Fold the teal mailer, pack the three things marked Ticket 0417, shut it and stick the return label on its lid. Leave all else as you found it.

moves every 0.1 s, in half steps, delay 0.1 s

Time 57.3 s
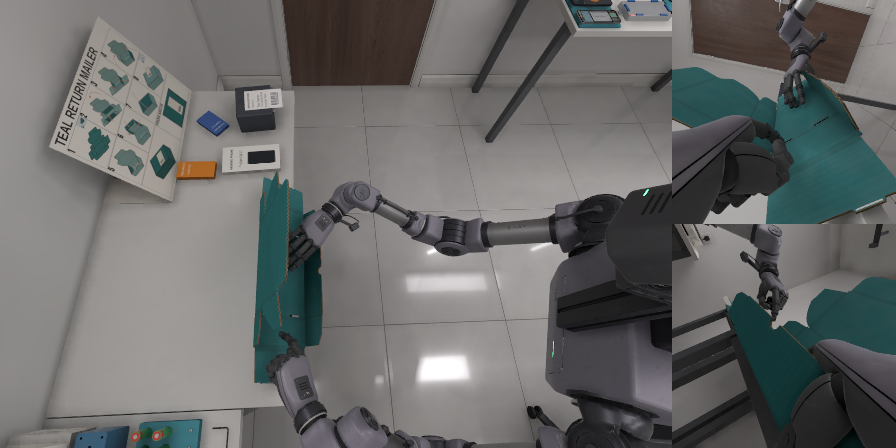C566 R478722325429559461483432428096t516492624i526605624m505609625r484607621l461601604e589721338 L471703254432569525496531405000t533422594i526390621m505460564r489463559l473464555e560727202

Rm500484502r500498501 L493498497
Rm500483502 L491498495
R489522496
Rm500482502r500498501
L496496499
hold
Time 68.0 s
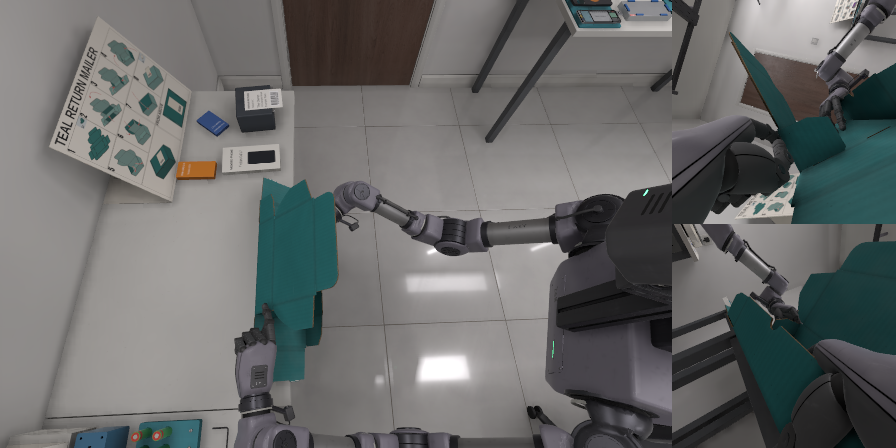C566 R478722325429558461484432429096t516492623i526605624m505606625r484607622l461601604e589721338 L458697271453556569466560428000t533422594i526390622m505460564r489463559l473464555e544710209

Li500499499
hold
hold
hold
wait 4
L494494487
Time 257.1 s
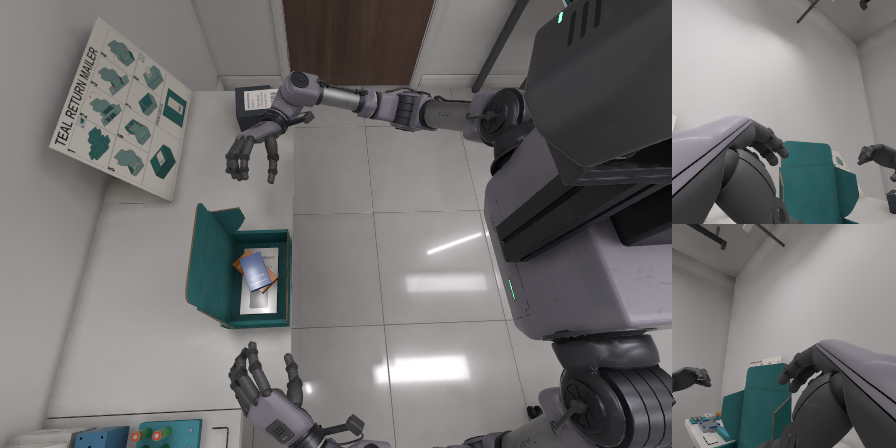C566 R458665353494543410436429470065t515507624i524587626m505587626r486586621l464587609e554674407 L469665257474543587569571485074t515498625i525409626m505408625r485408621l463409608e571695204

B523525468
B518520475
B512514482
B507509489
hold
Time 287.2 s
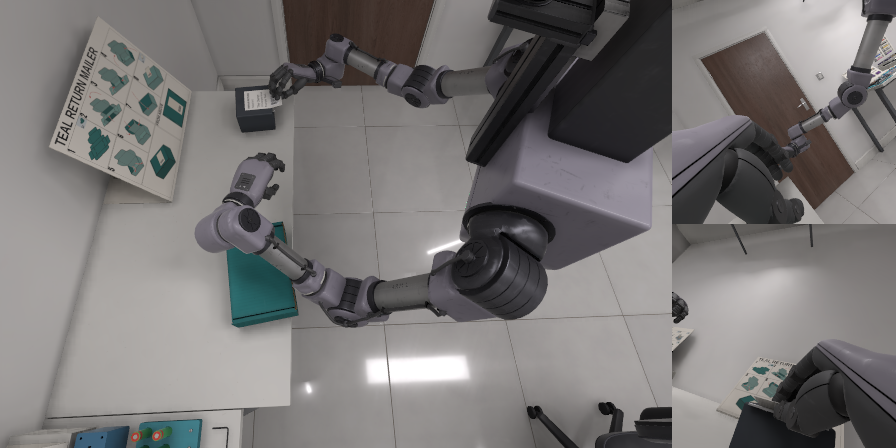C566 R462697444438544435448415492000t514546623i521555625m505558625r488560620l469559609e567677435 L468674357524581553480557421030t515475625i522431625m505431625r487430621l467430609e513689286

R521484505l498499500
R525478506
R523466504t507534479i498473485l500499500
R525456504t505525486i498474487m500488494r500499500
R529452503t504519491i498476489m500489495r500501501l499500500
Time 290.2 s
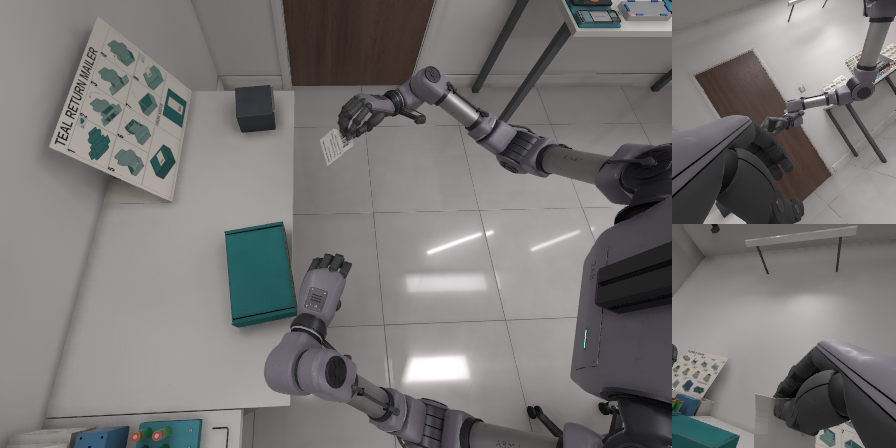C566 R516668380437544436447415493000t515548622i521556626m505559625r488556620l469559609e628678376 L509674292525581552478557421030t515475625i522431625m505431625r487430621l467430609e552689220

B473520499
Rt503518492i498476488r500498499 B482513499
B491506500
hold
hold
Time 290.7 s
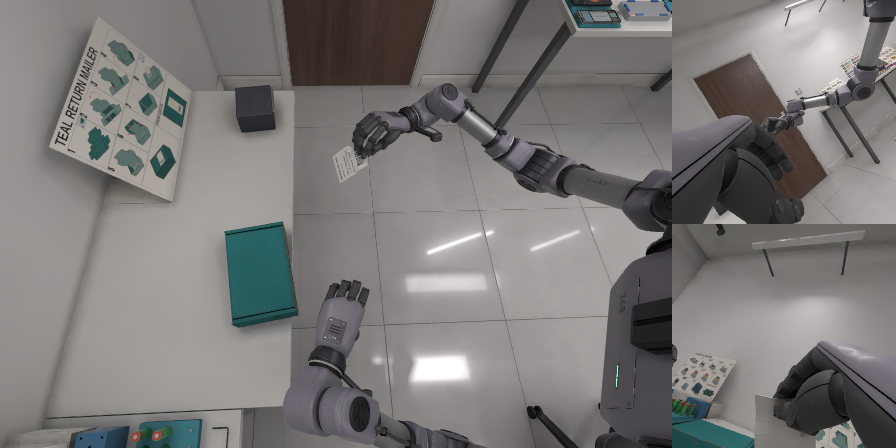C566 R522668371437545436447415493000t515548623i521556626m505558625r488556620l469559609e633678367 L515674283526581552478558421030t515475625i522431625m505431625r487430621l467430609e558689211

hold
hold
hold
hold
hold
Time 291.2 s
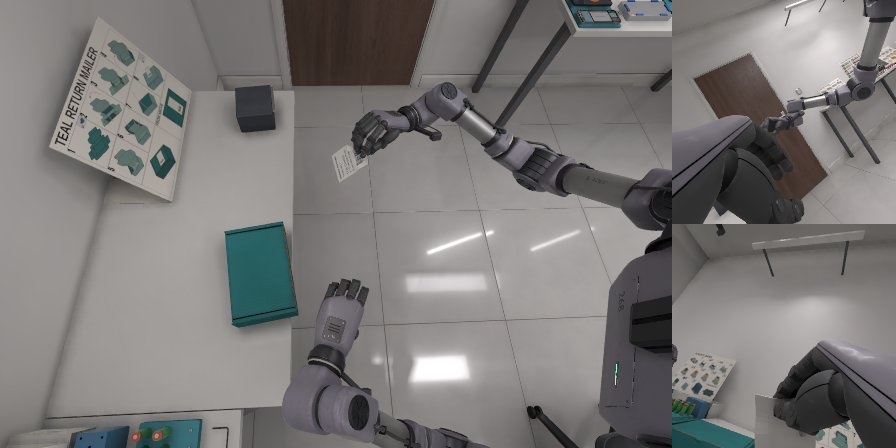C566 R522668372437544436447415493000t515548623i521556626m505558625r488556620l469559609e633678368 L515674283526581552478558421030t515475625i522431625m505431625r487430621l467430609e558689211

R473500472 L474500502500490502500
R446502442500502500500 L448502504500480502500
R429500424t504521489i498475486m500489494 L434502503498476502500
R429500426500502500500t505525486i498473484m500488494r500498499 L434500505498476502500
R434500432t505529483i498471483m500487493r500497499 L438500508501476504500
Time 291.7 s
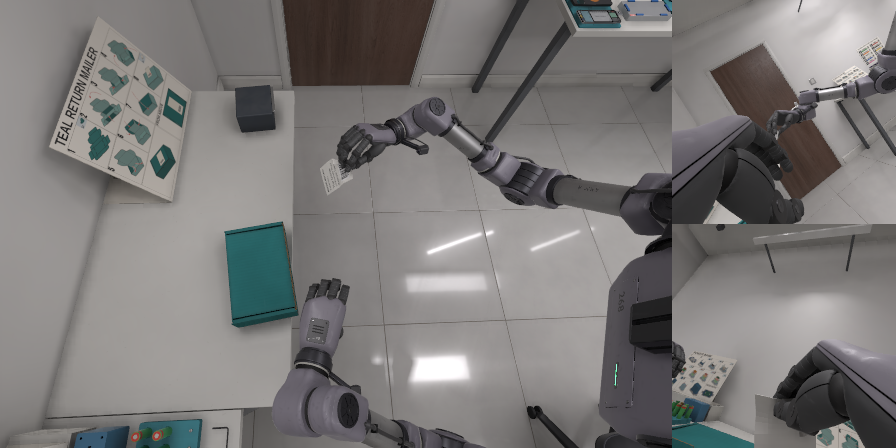C566 R509669358437544437447415493000t515548623i521556625m505558625r488556620l469559609e622683356 L502674284516582555490557418030t515475625i522431625m505431625r487430621l467430609e555687212

R434502432500504500500t506531482i498470482 L438502508501476504500
R434502430m500487493 L438502506499474504500
R434502428t506530482r500496499 L436502506499474504500
R434500432502502500500 L438502508501476504500
R434502432502504500500 L438502508501476504500
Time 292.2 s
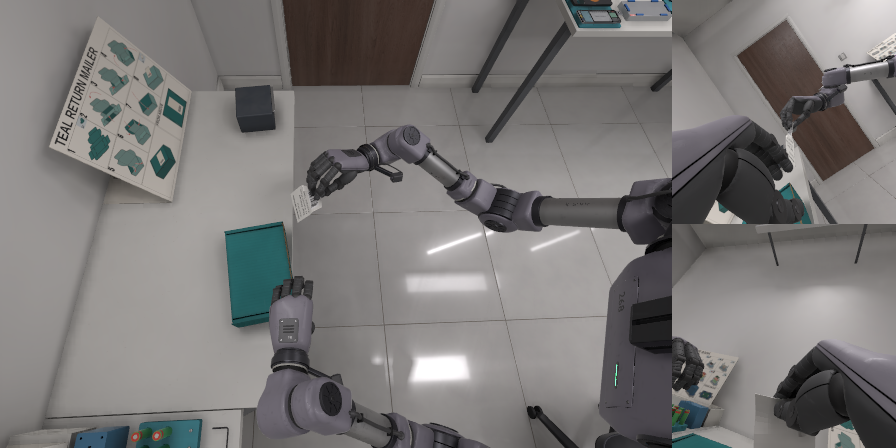C566 R491669339435544438447415494000t515548622i521556625m505558625r488555620l469559609e605685339 L485675286502582557506557418030t515475625i522431625m505431625r487430621l467430609e551684215

R434500430 L438500508499476504500
R434502428 L436502506498476502500
R434500430500502500500i497469482r500495498 L436500508501474504500
R437500433500504500500 L438502508501474504500
R439504435 L440502508499476504500
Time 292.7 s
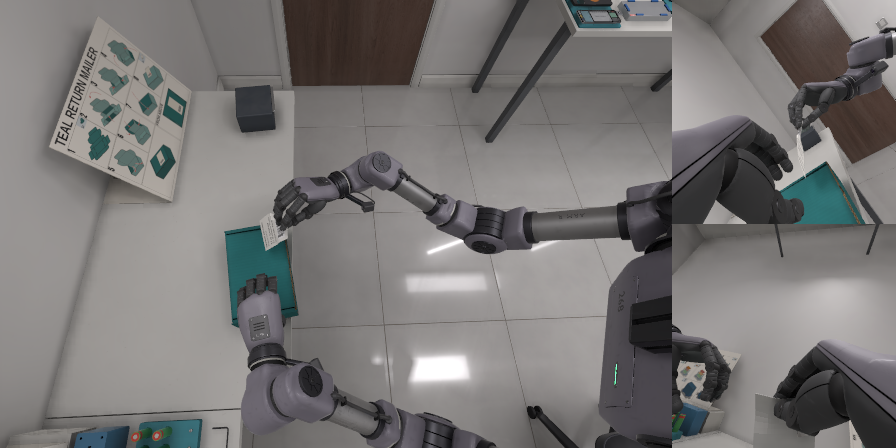C566 R473669321434544439447415495000t515548622i521556625m505558625r489555620l469559609e591679324 L468675288487582556523557421030t515475625i522431625m505431625r487430621l467430609e548681220

R441508435 L438502508499476504500
R450516439 L435500509501474504500
R461522449 L443500509501476504500
R481518469 L464502506498486502500
hold
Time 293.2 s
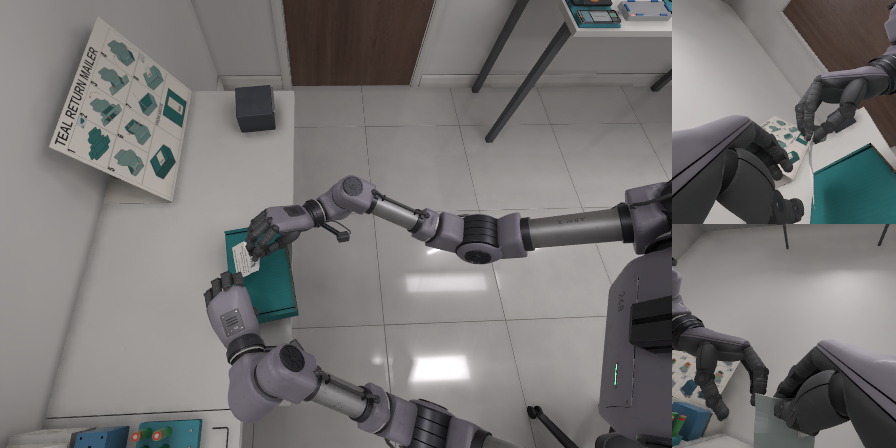C566 R462673307434544440447415496000t515548622i521556625m505558625r489555620l469559609e583672317 L452675290475582552536557426030t515475625i522431625m505431625r487430621l467430609e545676226

Rt505528484i498470482
R500500502500502500500t504520490i498474486m500490495r500496498
Rt504518491i498475486r500497498
hold
Rt503519491m500491495
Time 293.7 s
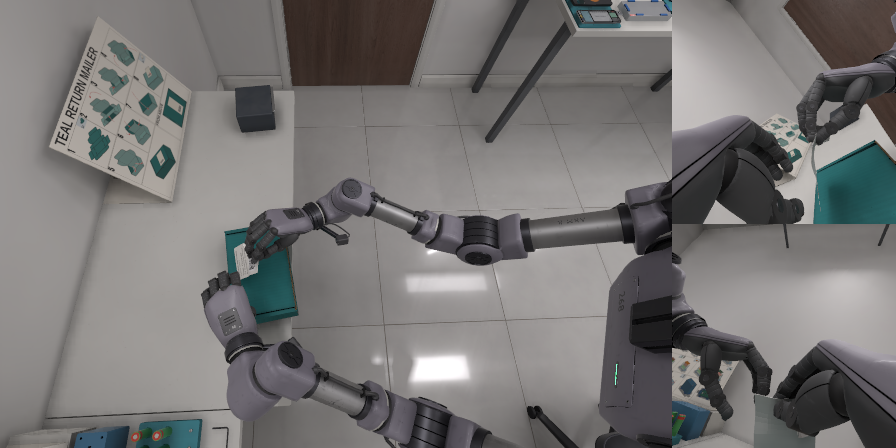C566 R462673307433544440447415496000t515547623i521555625m505558625r489554620l469559609e583672317 L452675290475582551536557426030t515475625i522431625m505431625r487430621l467430609e545676226

hold
L500500502
hold
L500498502
hold
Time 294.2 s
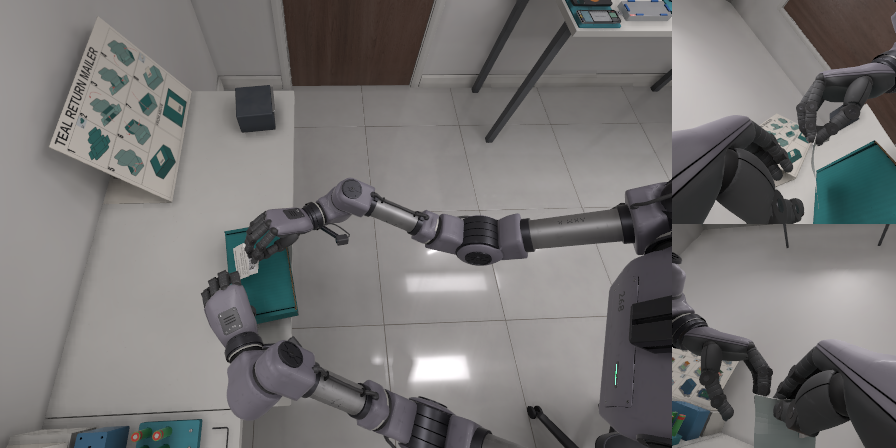C566 R462673307433544440447415496000t515547623i521555625m505558625r489555620l469559609e583672317 L452675290475582551536557426030t515475625i522431625m505431625r487430621l467430609e545676226

hold
hold
R499518496
R501536494500498500500
R503542495
R506536501
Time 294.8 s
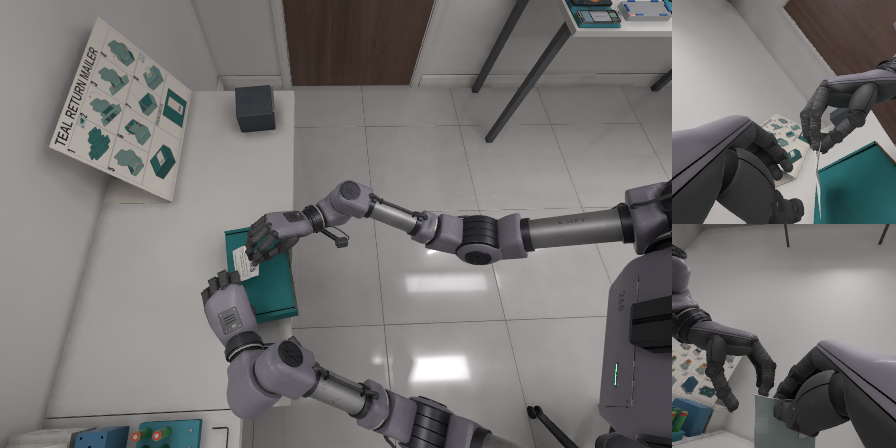C566 R462678306434544440447415496000t515547623i521555625m505558625r489555620l469559609e583672318 L452675290475582551536557426030t515475625i522431625m505431625r487430621l467430609e545676226

R509534503t504521490r500499499
R511532502 L500502502
R514530502 L496512511500498500500
R517528503 L491522522
R515526506 L488526528
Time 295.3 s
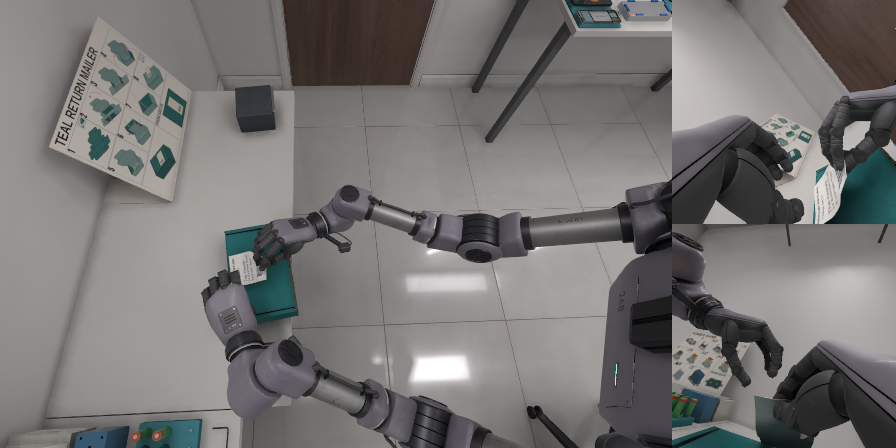C566 R465687306434544440447415496000t515546623i521555625m505557624r488555619l469559609e586675319 L452677292475582551537557427030t515475625i522431625m505431625r487430621l467430609e545675228

R513524504 L486524529
R511522502 L486524529
R509522503 L488526528
R509520503 L488526526
R507520503 L488524526
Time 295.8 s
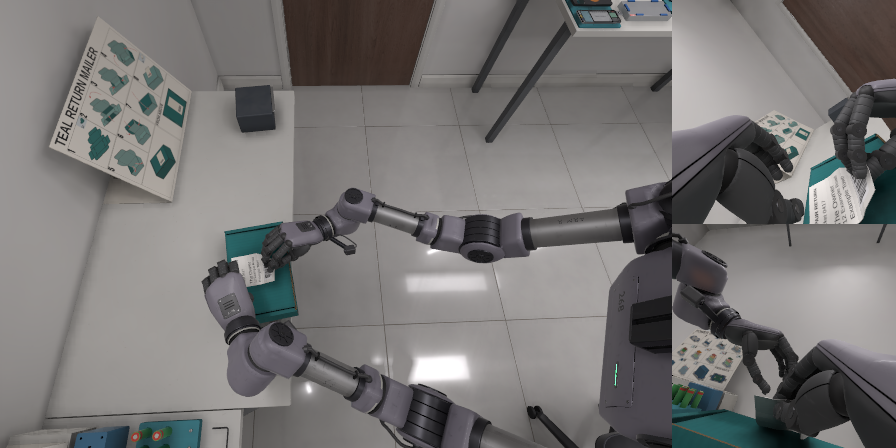C566 R468693307434544440447415496000t515546623i521555625m505557624r488555619l469559609e588677320 L449684299475582551537557427030t515475625i522431625m505431625r487430621l467430609e543671233

R504514501t504523488i498475486 L493516517
Rt505527486i498473485m500490495 L499506506
Rt506531483i498471483m500488494r500495498
Rt506532481i498471482m500487493
L500500502
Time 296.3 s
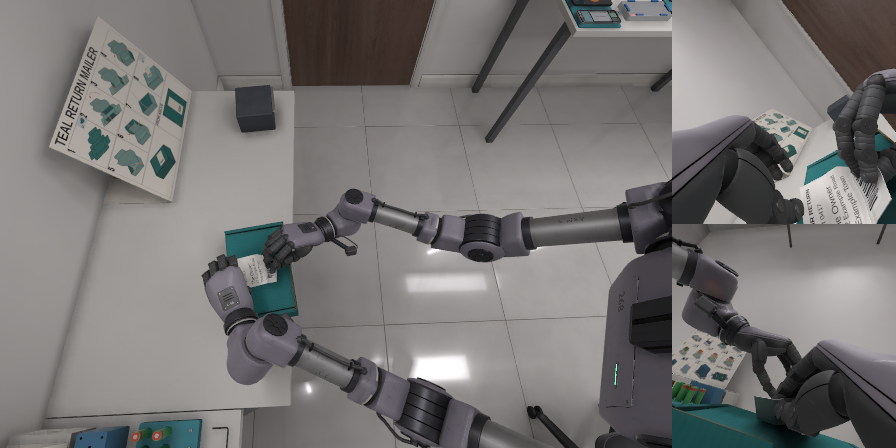C566 R468694307433544440448415495000t514548623i521555625m505559625r488558620l469559609e588677320 L447687302474582551537557427030t515475625i522431625m505431625r487430621l467430609e543670234

R502508502500504498500 L500506510
R502506500500506498500 L497512521
R504506497500508498500 L496516527
R504504499500508498500 L496516527
L498516523
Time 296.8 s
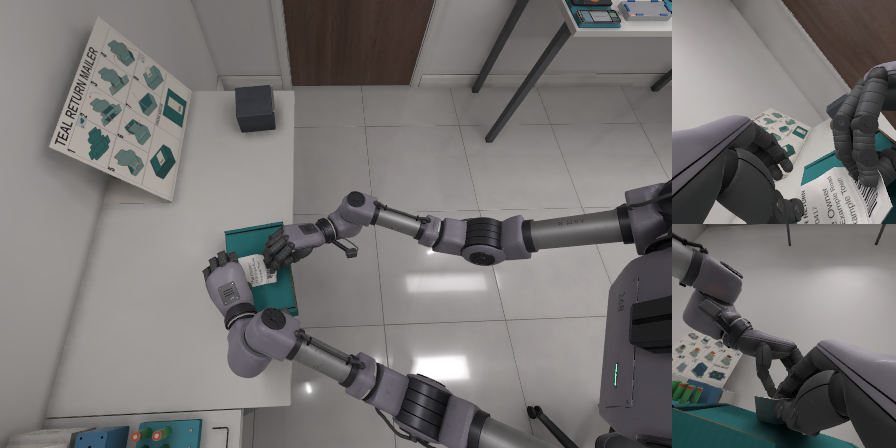C566 R468694307431544442448415497000t514548622i521555625m505559625r488558620l469559609e590679317 L446689306474582551537557427030t515475625i522431625m505431625r487430621l467430609e541667237

L499518518
L500518510
Rt507528484i498472484m500488494 L499518504
Rt508531481i498470482m500487493 L500522500t499501500
Rt507532481m500488494 L502524500
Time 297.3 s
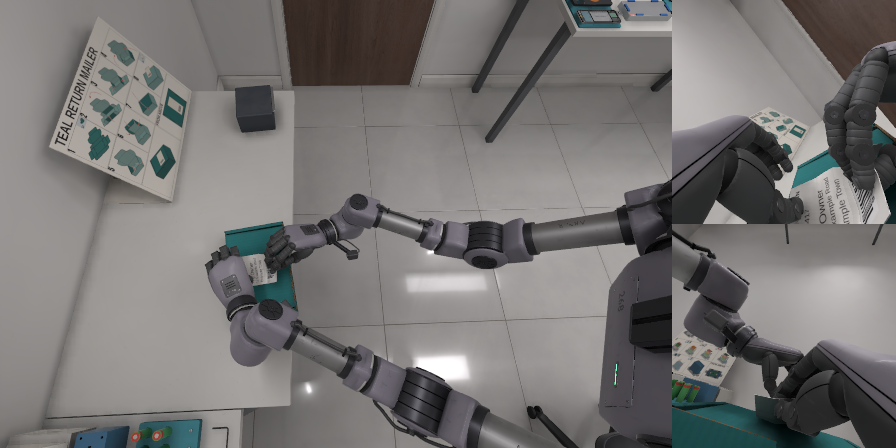C566 R469694307431544443447415498000t515547623i521555625m505558624r488556619l469559609e591680317 L446693310474582551537557427026t516472624i522431625m505431625r487430621l467430609e541665238

R500502500 L502522500t498505500
Lt497508501
Lt497510502
Lt497512502
Lt497513502
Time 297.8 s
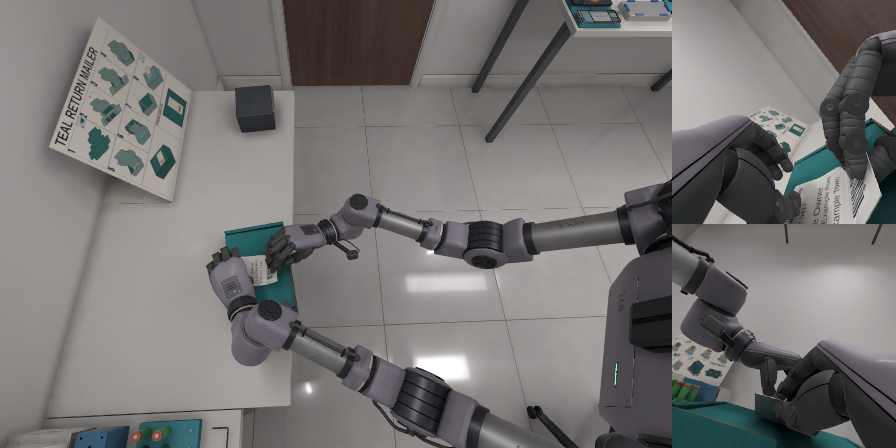C566 R469694307431544443447415499000t515547623i521555625m505556624r489554619l469559609e591680317 L446694310474582551537557427023t516469623i522431625m505431625r487430621l467430609e541665238

Lt497514502
Rt503518492i499483493m500495498 Lt497515502
R502498498t499500500i500499500m500500501r500501500 Lt497516502
R502496498t500499500i500501500m500501500l500501500 L504514497t497516502
R502494498 Lt496517502
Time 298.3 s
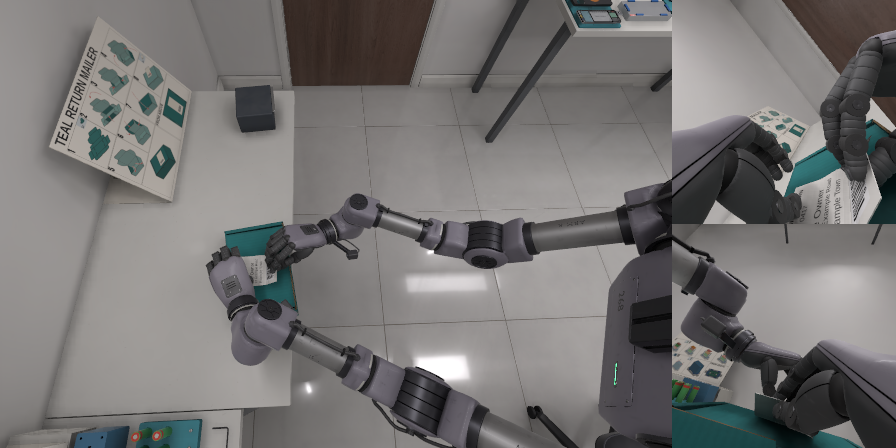C566 R469694307431544443447415499000t515545624i521556626m505557625r489554619l469559609e591680317 L446694310474582551537558427025t516471623i522431625m505431625r487430621l467430609e541665238

R508494499t500500499i500501499m500501499r500502500l500502500 L503516495t496518503
R518496499t500499500m500502500
R526496498t500496500i500504500m500505500r500505501l499505500 Lt496519502
R536494500t503488500i501508501m500509501r499510502l498509500 L505522495t495519501
R543490513t504483499i501510501m500511501r499513502l498510501 Lt494519501
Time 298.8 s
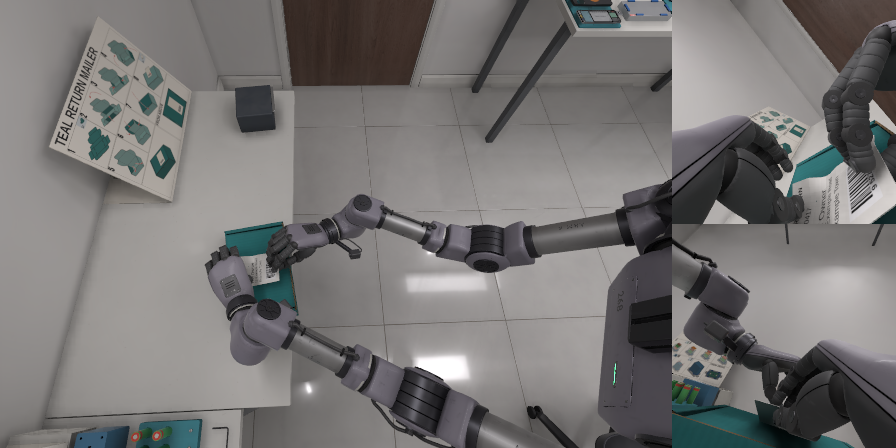C566 R471692307431545444447415498006t512539624i522559625m505561624r488559619l469563609e595684314 L445693310474582551537558427028t517474624i522431625m505431625r487430621l467430609e540665238

R544482533t505484499i501507500r499510502 Lt494519501
R543474556t503492499i500503499m500503500 L508524499
R536470571t500500501r500501500l500500499 Lt495519501
R531466578t499504501m500498500r500499500l500499500 L506526497
R529466580i500500501r500498500l500498500 Lt496520501
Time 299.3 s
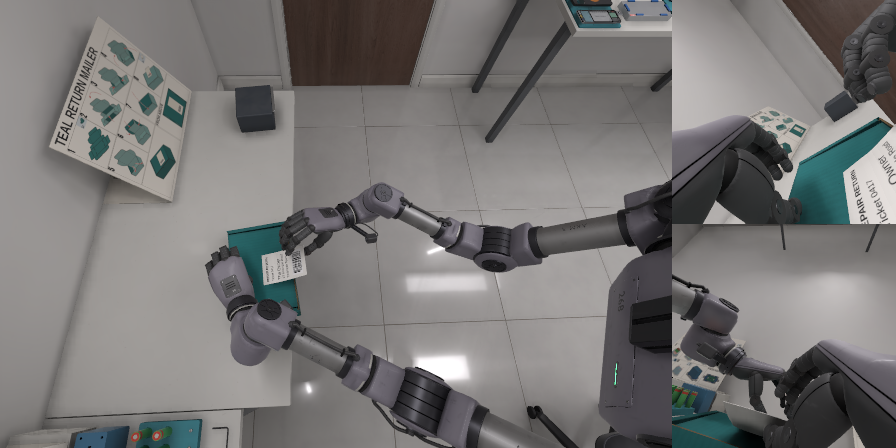C566 R481686320431545443447415498030t516524624i522567625m505570625r487570621l467571609e602688322 L445694310474582551537557427028t514474624i522431625m505431625r487430621l467430609e540665238

R524474559m500498500r500498500l501498500
R513488528 Lt497520501
R505498505 L508522497t497521501
L510508496
L514496498
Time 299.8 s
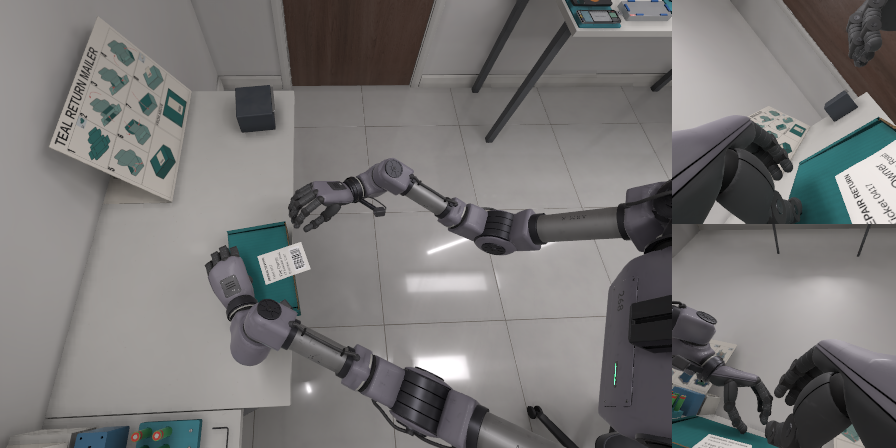C566 R485682330431545443447415498026t515526624i522567626m505567625r487568621l467569609e604688328 L445693310474582551537557427029t514474624i522431625m505431625r487430621l467430609e541665239

L520488499t498520501
L527490502t500515500
L535496504t501507500
L538504508t502500500
L533512507t502495500
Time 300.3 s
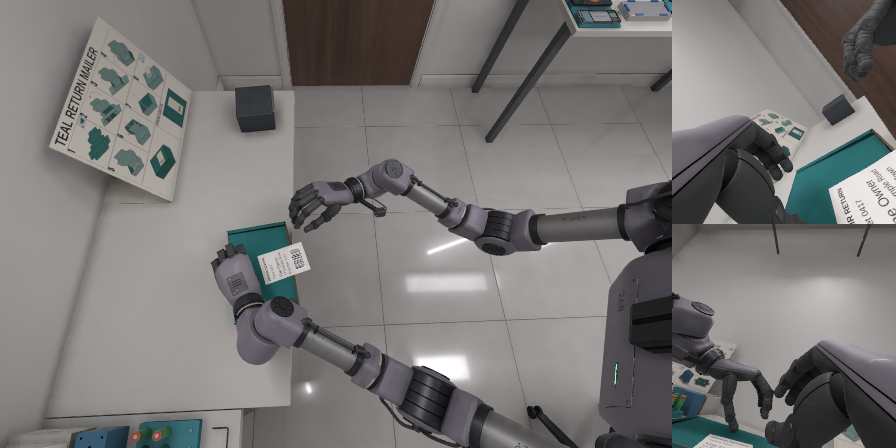C566 R485682330431545443447415498026t515526624i522567626m505567625r487568621l467569609e604688328 L452691310474582551537557427047t512493625i522431625m505431625r487430621l467430609e547672240

L521518505t503492500
L511524502t503492500
L504528501t503494500
L504532501t502496500
L505530503t502500500
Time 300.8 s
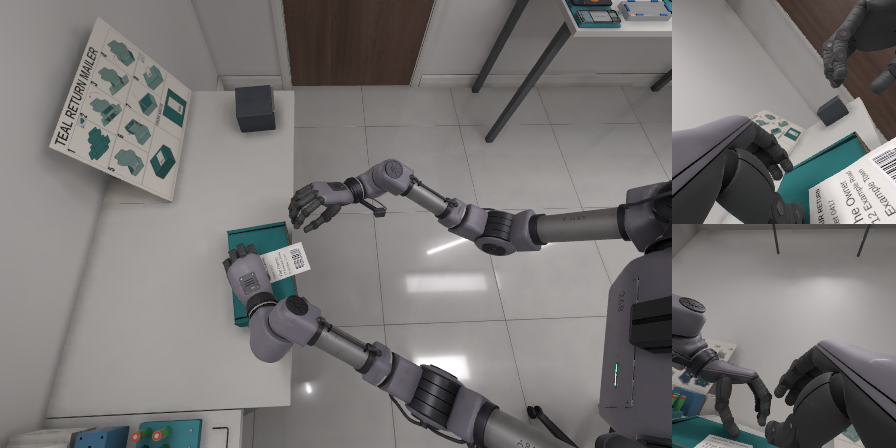C566 R485682330431544443447415498026t515526624i522567626m505567625r487568621l467569609e604688328 L455694311474582551537557427029t515475624i522431625m505431625r487430621l467430609e550674240

hold
Lt500508501
L505518503t500511502
L507508503t500512502
L509494505t499514503
L515482506t499514503
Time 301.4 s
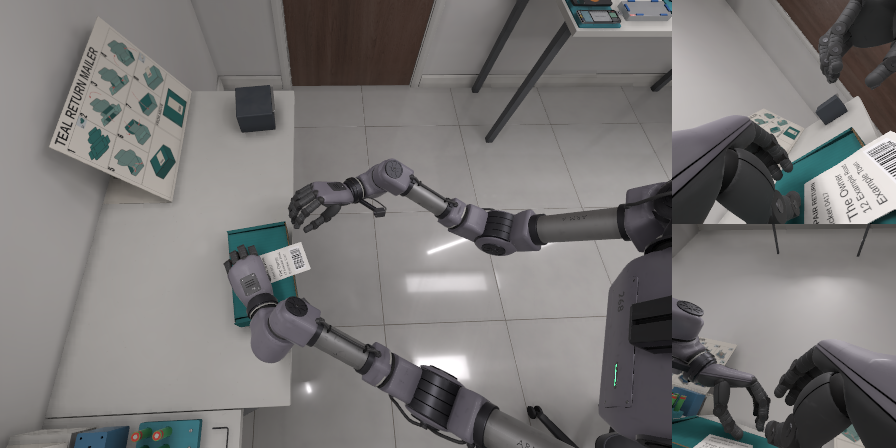C566 R485682330431544443447415498026t515526624i522567626m505567625r487568621l467569609e604688328 L455695311474582551537557427025t516471623i522431625m505431625r487430621l467430609e550675240

L525480504t500511502
L533486505
L540496508t500498500
L533508507t500494499
L519518505t500493499
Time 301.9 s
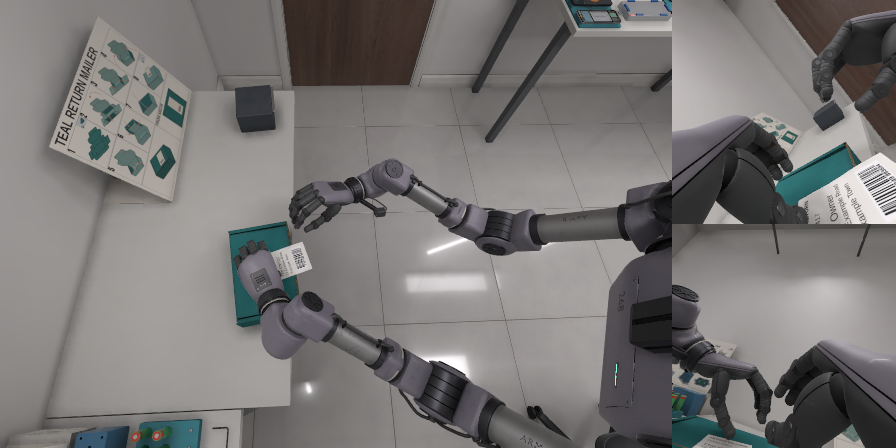C566 R485682330431545443447415498026t515526624i522567626m505567625r487568621l467569609e604688328 L463691313474582551537557427036t515482625i522431625m505431625r487430621l467430609e557680242

L507524503
L502526500
L502526500
Lt499505501
Lt498509502
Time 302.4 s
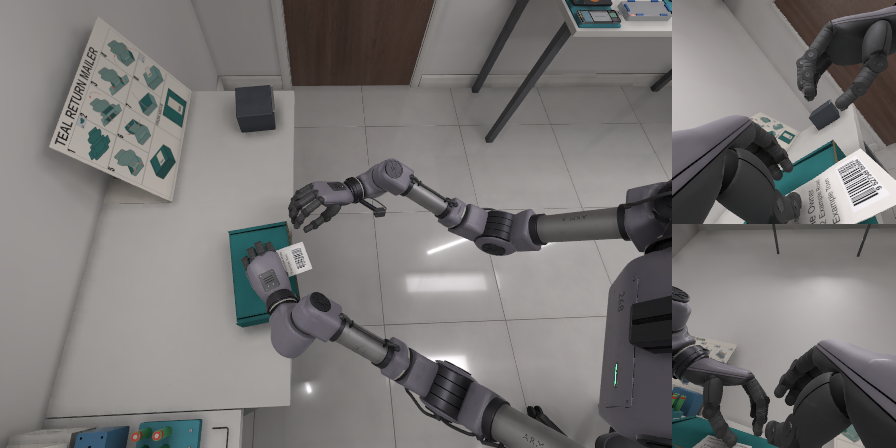C566 R485682330431544443447415498026t515526624i522567626m505567625r487568621l467569609e604688328 L464695313474582551537557427022t516468622i522431625m505431625r487430621l467430609e559681242

Lt498511503
Lt498513503
Lt498515503
Lt498516503
Lt498518503
Lt497519503
R509510492500494500500t500496500i500503499m500503500r500503500l499503500 Lt497520502
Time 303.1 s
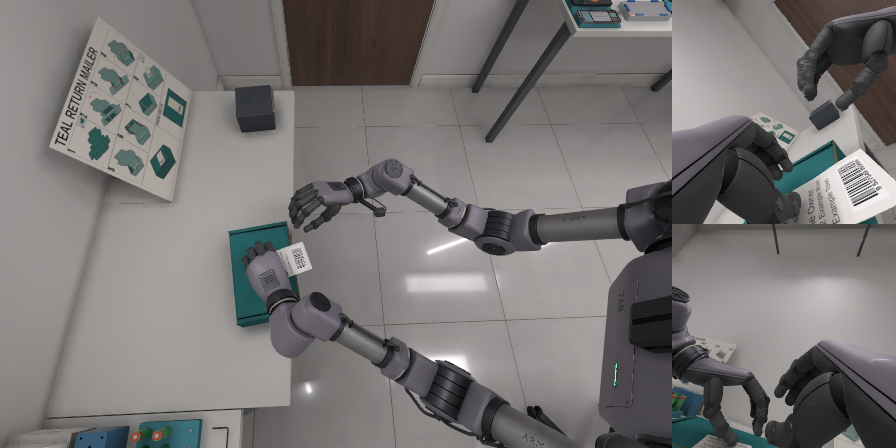C566 R485682330431544443447415498026t515526624i522567626m505567625r487568621l467569609e604688328 L464695313474582551537558427024t516470623i522431625m505431625r487430621l467430609e558681242

R523530480500480500500t500495500i500505499m500505500r500504500l499504500 Lt497520502
R533544468500472500500r500504500 L504520499t497521502
R537546466500468500500 Lt497522502
R531546467500468500500 Lt497522502
R521544468500472500500 Lt497523502
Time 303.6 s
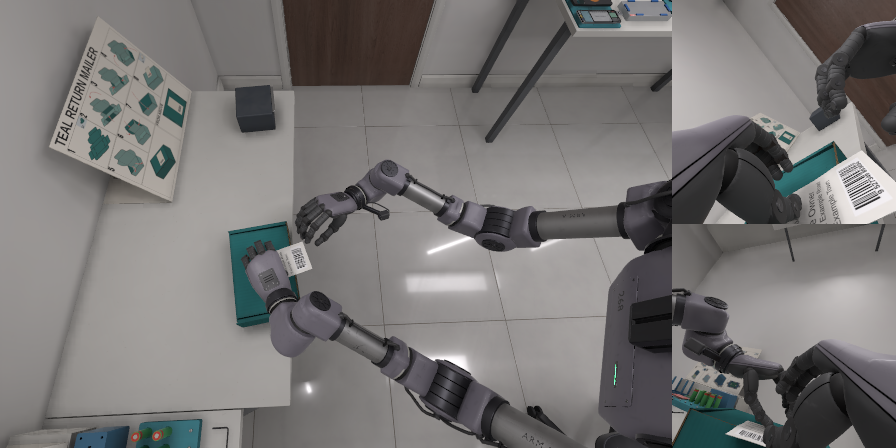C566 R492692322445544429449415486036t515522624i523572625m505572625r487573621l467573609e604687331 L464694314474582552537558427025t516471624i522431625m505431625r487430621l467430609e558680242

R505536471500478500500 Lt497524502
R486526476 Lt497524501
R473516484 Lt497525501
R474510488 Lt497526501
R478504489
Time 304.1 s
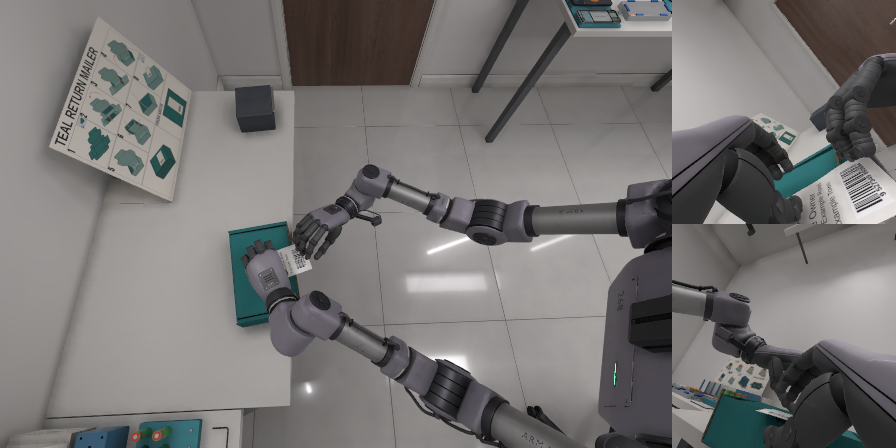C566 R488698317452544424451415481036t515522624i523572625m505572625r487573621l467573609e595680332 L464694314474582552537558427027t516473624i522431625m505431625r487430621l467430609e558680242

R482502489 Lt496526501
R487502492
R495502495
Lt496527501
R504502497
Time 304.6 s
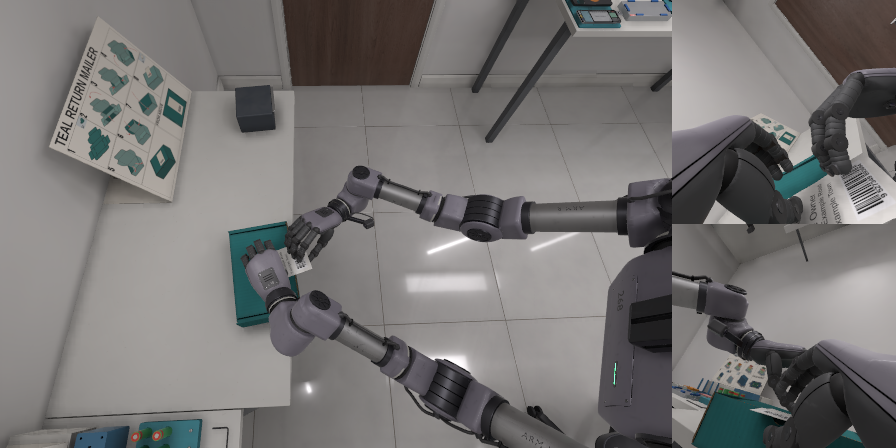C566 R485698315452544424451415481036t515522624i523572625m505572625r487573621l467573609e591676332 L464694314474581552537558427028t515474624i522431625m505431625r487430621l467430609e558680242

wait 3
R506504497
Lt496527500
R506502497
hold
hold
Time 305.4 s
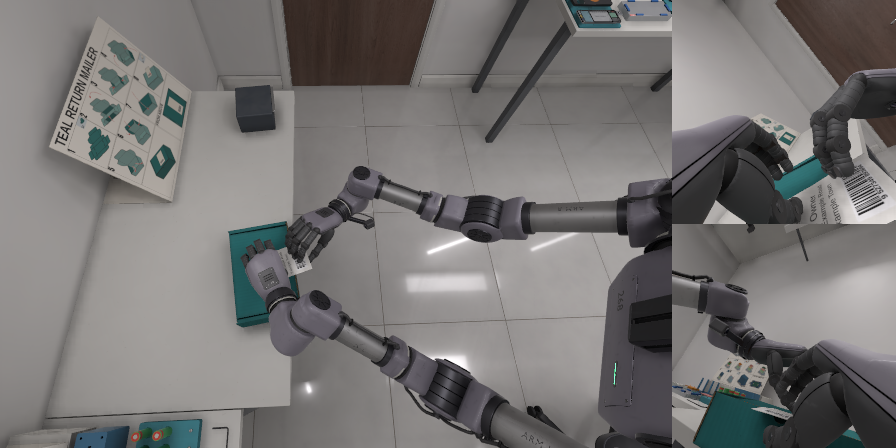C566 R485698315452544424451415481036t515522624i523572625m505572625r487573621l467573609e591677332 L464694314474581552537558427028t515474624i522431625m505431625r487430621l467430609e558680242

Rt500503500m500499500r500499500l500498500
Rt500506500i500497500m500495500r500495500l501495500
hold
Rt500505500i500497500m500495500r500495500l501495500
Rt500504500i500497500m500495500r500495500l501496500
Rt500504500i500497500m500495500r500495500l501495500
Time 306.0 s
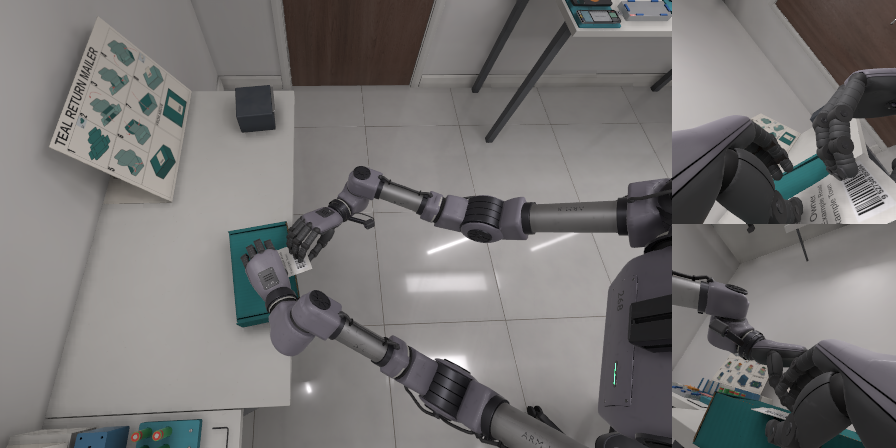C566 R485698315452544424451415481023t515529624i522569625m505566625r488566622l468566609e591677332 L464694314474581552537558427028t515474624i522431625m505431625r487430621l467430609e558680242

Rt500504500i500497500m500495500r500495500l501496500
Rt500504500i500497500m500495500r500495500l501496500 Lt497527500
Rt500504500i500497500m500495500r500495500l501496500
Rt500504500i500497500m500495500r500495500l501496500
Rt500504500i500497500m500495500r500495500l501496500
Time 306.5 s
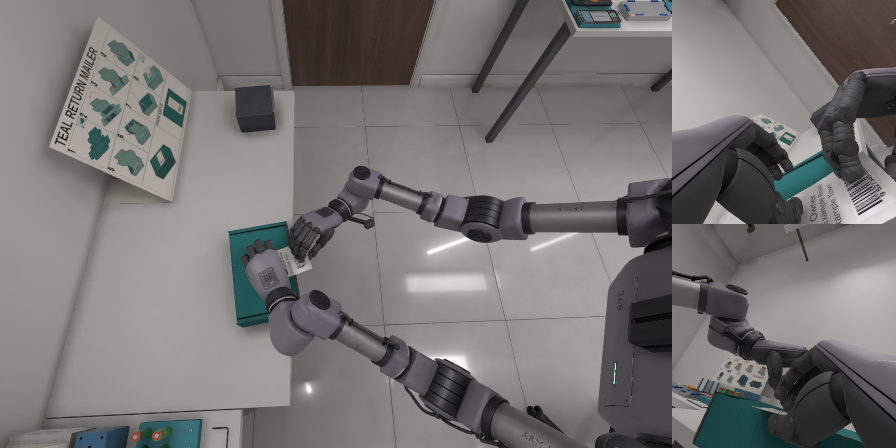C566 R485698315452544424451415481011t515535624i522564625m505558625r488558622l469559609e591677332 L464694314474581552537558427028t515474624i522431625m505431625r487430621l467430609e558680242

Rt500504500i500497500m500495500r500495500l501496500
Rt500505500i500497501m500495500r500499500l501495500
Rt500505500i500497501m500498500r500500499l501495500
Rt500501499i500495500m500500499
Ri499493499m500500499l500500499
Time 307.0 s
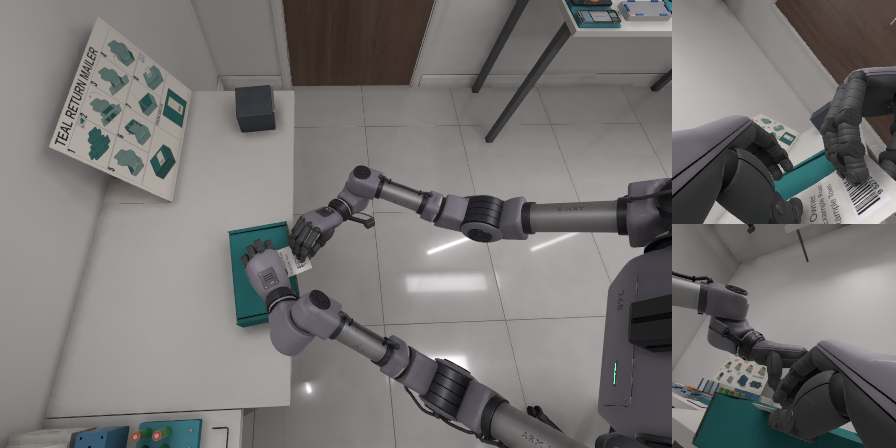C566 R485698315452544424451415481004t515537625i521559626m505555626r488557622l470554610e592677332 L464694314474581552537558427029t515475624i522431625m505431625r487430621l467430609e558680242

Ri499494499
Ri500495500l500501500
Ri500498500r500501500l500501500
Rt502518494i499493497m500495498r500499500 Lt496526500
Rt504533484i499485492m500491495r500497499l500498499
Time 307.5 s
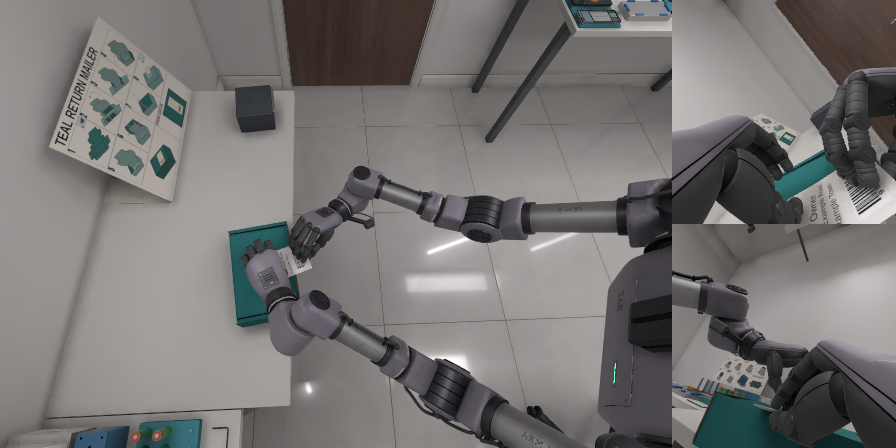C566 R485698315452544424451415481000t516538624i521551625m505555625r488557621l470556609e591677332 L464694314474581552537558427029t515474623i522431625m505431625r487430621l467430609e558680242

Rt506542474i498480488m500487492r500494498
Rt506538476i498479488m500486492r501493497
Rt506536477i498478487m500485492
Rm500485493 Lt496525501
Rt507535478
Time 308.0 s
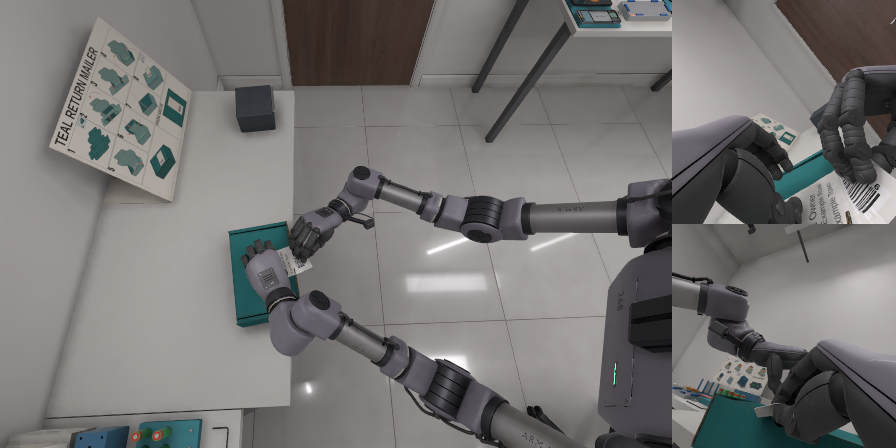C566 R485697315452544424451415481000t515544622i521552624m505555625r488556621l470555609e591677331 L464694314474581552537558427028t515474623i522431625m505431625r487430621l467430609e558680242

Ri498478488
Lt497524502
hold
Lt497523502
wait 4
Lt496524501
L507516495
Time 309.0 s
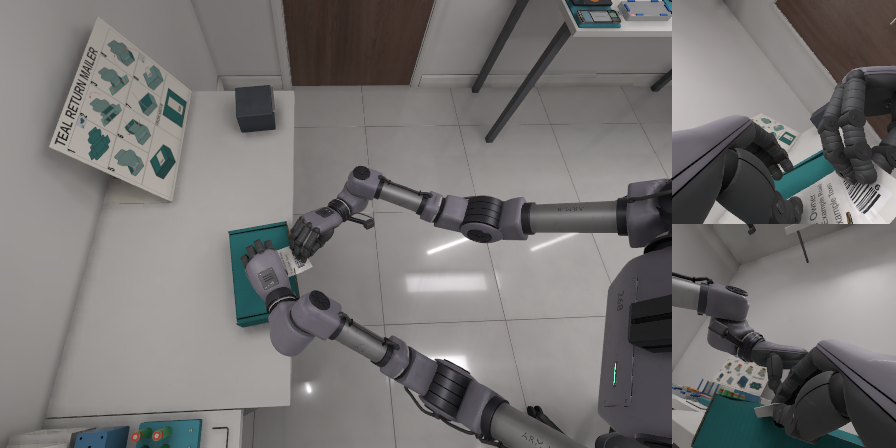C566 R485697315452544424451415481000t515544622i521552624m505554625r488556621l470554609e591677331 L464694314474581552537558427028t516474624i522431625m505431625r487430621l467430609e558680242

Rt507534479m500485492l499498500 L507508493
L505502493
L505496493
Rl499497499 L505490493t498517500
L505484493500500500500t499511500
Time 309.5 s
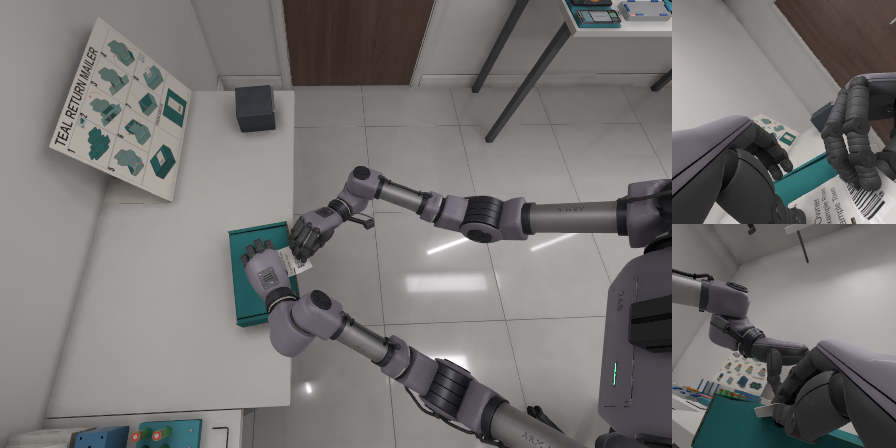C566 R485697315452544424451415481000t515544622i521552624m505554625r488556621l470554609e591677332 L465691313474582551537557427044t512489625i522431625m505431625r487430621l467430609e558680242

L503478493t500504500
Rt508534479l499498500 L503472493t502491500
Rl499498500 L501480494t502484500
Rl499498499 Lt502484499
Rl499497499
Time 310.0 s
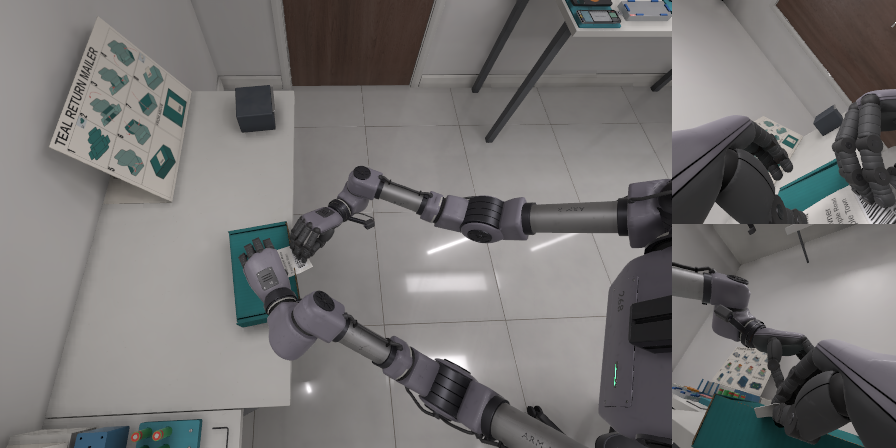C566 R485697315452544424451415481000t515544622i521552624m505554625r488556621l470554609e591677332 L465686312474582551537557427035t514481625i522431625m505431625r487430621l467430609e558680242

Rl499497499
Rl499498500
Rt508534480l499498500
Rl499498499 L502502500
Rl499497499 L504502499
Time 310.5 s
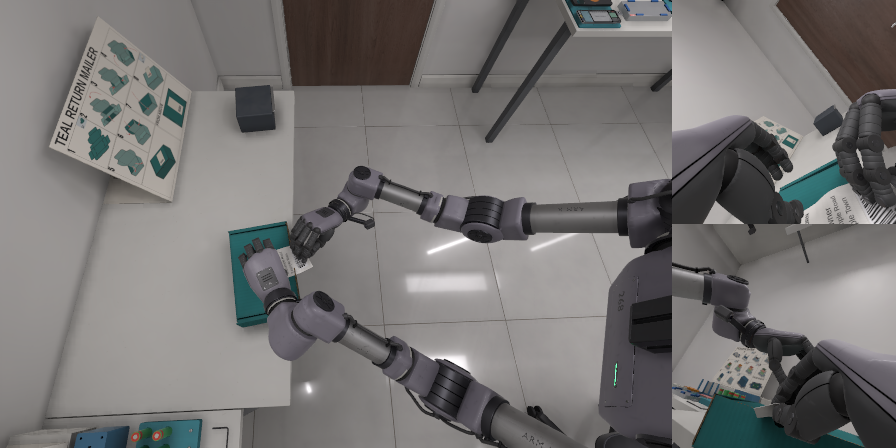C566 R485697315452544424452415481000t515544622i521552624m505554625r488555621l471554609e591677332 L465686312474582551537557427031t515476624i522431625m505431625r487430621l467430609e558680242

Rl499497499
Rm500484491l499498500
Rl499498500
Rl499498499
Rl499497499 L489502498
